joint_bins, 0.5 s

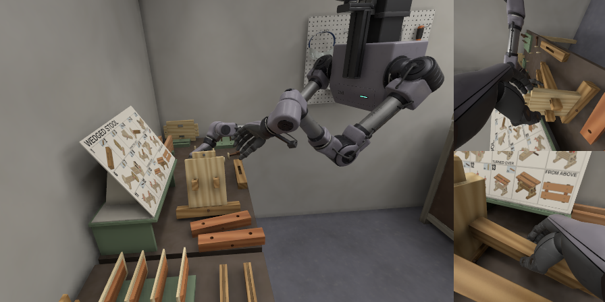R joints 44 -5 54 12 -54 25, 744 -158 899, 13 50 -85, 96 -26 -1, 26, tips 15 25 124, 22 67 125, 5 67 125, -12 66 122, -32 66 109. L joints 39 -9 99 40 -103 -100, 627 72 1068, 67 -22 -71, 34 94 3, 50, tips 15 -14 124, 23 -79 125, 5 -79 125, -14 -79 121, -35 -80 109. Torso joints 624. Base. Camera 922 779 1416, -29 -87 -40, -94 34 -5

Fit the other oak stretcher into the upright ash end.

123 134 129 147 136 121 30 128 128 128 128 128 128 128 128 128 128 128 128 128 128 128 128 128 128 128 128 128 132 128 128 128 128 128 128 128 128 128 128 128 128 128 128 128 128 128 128 128
